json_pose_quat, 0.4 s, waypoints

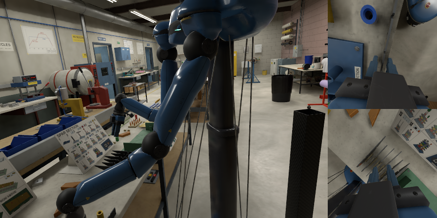R 423 -350 1003, 31 15 -94, 43 -90 0, 26. L 562 258 805, 0 0 -100, -86 50 0, 28. Base. Camera 367 844 1434, -22 -94 -25, -97 24 -9
{"right": {"position": [0.423, -0.350, 1.003], "rotation": [0.038, -0.961, -0.217, -0.168], "gripper": 0.026}, "left": {"position": [0.562, 0.258, 0.805], "rotation": [0.001, 0.499, -0.867, -0.001], "gripper": 0.028}, "base": [0.000, 0.000, 0.000]}

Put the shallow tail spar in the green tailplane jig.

{"left": {"position": [0.562, 0.257, 0.803], "rotation": [0.000, 0.501, -0.866, -0.001]}}
